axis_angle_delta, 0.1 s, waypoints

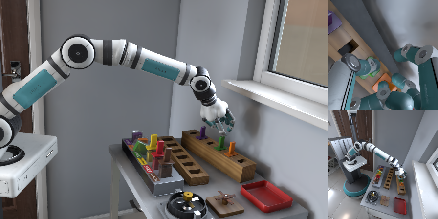R 808 258 150, 47 35 -81, 60 -80 0, 27, tips 0 -21 146, 37 -12 147, 13 18 147, -13 18 147, 20 7 93. Base. Camera 627 -880 559, -5 95 -30, 99 7 8

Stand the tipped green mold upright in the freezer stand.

position: -0.2 -0.1 -1.0; rotation: 0.68 0.01 -0.73 0.3; gripper: 2.8; thumb: 0.0 0.0 0.1; index: 0.0 0.0 0.0; middle: 0.0 0.0 0.1; ring: 0.0 0.0 0.0; little: 0.0 0.0 0.1
base: 0.0 0.0 0.0
